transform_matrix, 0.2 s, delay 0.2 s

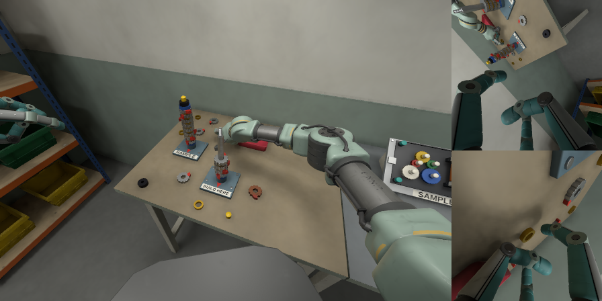R 777 -119 16, 73 12 -67, 66 12 74, 50, tips 0 28 102, 31 18 147, -31 18 147. L 490 335 312, 55 -45 -70, -55 45 -71, 65, tips 0 -28 102, 40 -23 147, -41 -24 147. Base. Head -9 43. Camera 108 -11 554, 72 -11 -68, -15 -99 0
right matrix: -0.168 0.661 0.731 0.777 0.986 0.116 0.122 -0.119 -0.004 0.741 -0.671 0.016; gripper: 0.050; thumb: 0.000 0.028 0.102; index: 0.031 0.018 0.147; middle: -0.031 0.018 0.147
left matrix: -0.636 -0.546 0.545 0.490 -0.771 0.445 -0.455 0.335 0.005 -0.710 -0.704 0.312; gripper: 0.065; thumb: 0.000 -0.028 0.102; index: 0.040 -0.023 0.147; middle: -0.041 -0.024 0.147
base: 0.000 0.000 0.000
head: -0.155 0.747

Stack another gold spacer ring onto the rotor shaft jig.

right matrix: -0.169 0.662 0.730 0.776 0.986 0.116 0.123 -0.119 -0.003 0.741 -0.672 0.003; gripper: 0.051; thumb: 0.000 0.028 0.101
left gripper: 0.066
